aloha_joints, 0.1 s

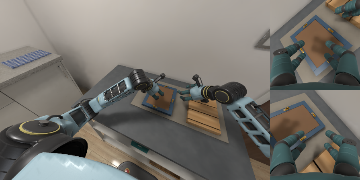R joints 54 37 -51 102 56 -65 85, 593 -70 125, 53 46 -71, 77 -60 19, 50, tips 19 -33 131, 19 33 131, -19 33 131, -19 -33 131. L joints 36 30 -37 121 33 -86 98, 531 85 126, 62 -29 -73, -61 -76 -22, 50, tips 19 33 131, 19 -33 131, -19 -33 131, -19 33 131. Torso joints 648. Base. Head 26 46. Camera 126 35 529, 62 30 -72, 44 -90 0
[0.629, 0.516, -0.639, 2.115, 0.567, -1.510, 1.708, 0.45, 0.019, 0.033, 0.131, 0.019, -0.033, 0.131, -0.019, -0.033, 0.131, -0.019, 0.033, 0.131, 0.948, 0.639, -0.896, 1.776, 0.980, -1.132, 1.483, 0.45, 0.019, -0.033, 0.131, 0.019, 0.033, 0.131, -0.019, 0.033, 0.131, -0.019, -0.033, 0.131, 0.648, 0.000, 0.000, 0.000, 0.452, 0.801]

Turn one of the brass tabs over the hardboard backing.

[0.476, 0.712, -0.472, 2.222, 0.855, -1.353, 1.483, 0.44, 0.019, 0.033, 0.131, 0.019, -0.033, 0.131, -0.019, -0.034, 0.130, -0.019, 0.033, 0.131, 1.000, 0.523, -0.923, 1.637, 0.948, -1.121, 1.463, 0.45, 0.019, -0.033, 0.132, 0.019, 0.034, 0.131, -0.019, 0.034, 0.131, -0.019, -0.033, 0.131, 0.648, 0.000, 0.000, 0.000, 0.451, 0.801]
